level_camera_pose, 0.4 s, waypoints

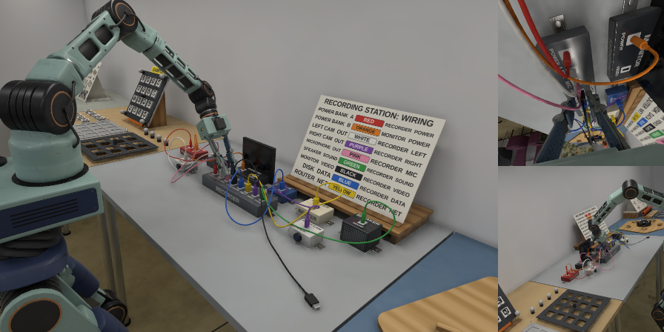R -53 447 1092, 38 82 -43, 75 -1 66, 27. Base. Camera 533, 1 37 93, 100 -3 0
R487612523538582457575499566027 B500500500

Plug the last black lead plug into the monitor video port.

R484592524538589474557500582060
